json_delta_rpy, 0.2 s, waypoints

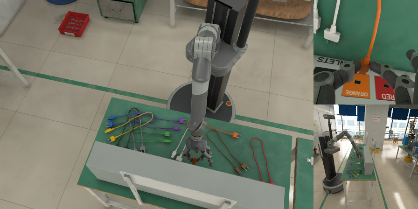R 590 320 870, 29 23 -93, -60 80 1, 16, tips 0 -22 175, 30 91 178, 0 18 177, -30 91 178. Base. Camera 1091 554 2471, -35 -35 -87, -64 77 -5

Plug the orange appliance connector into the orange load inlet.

{"arm": {"position": {"x": 21.4, "y": 10.1, "z": -1.2}, "rotation": {"roll": 0.5, "pitch": -0.2, "yaw": -1.0}, "grip": 0.01, "thumb": {"thumb_x": 0.0, "thumb_y": 15.4, "thumb_z": -6.3}, "index": {"index_x": 0.0, "index_y": 1.8, "index_z": -0.2}, "middle": {"middle_x": 0.0, "middle_y": -23.2, "middle_z": -10.4}, "ring": {"ring_x": 0.0, "ring_y": 1.8, "ring_z": -0.2}}}
